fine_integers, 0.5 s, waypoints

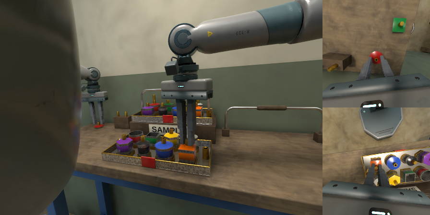R 432 -175 79, 0 0 -100, 38 92 0, 13. L 737 339 34, 0 0 -100, -15 99 0, 31. Camera 30 -207 256, 95 24 -20, 23 -97 -6
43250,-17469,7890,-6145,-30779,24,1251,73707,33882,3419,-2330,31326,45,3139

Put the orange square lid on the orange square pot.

43240,-17486,7664,-6151,-30771,54,2750,73694,33888,3084,-2328,31279,15,39
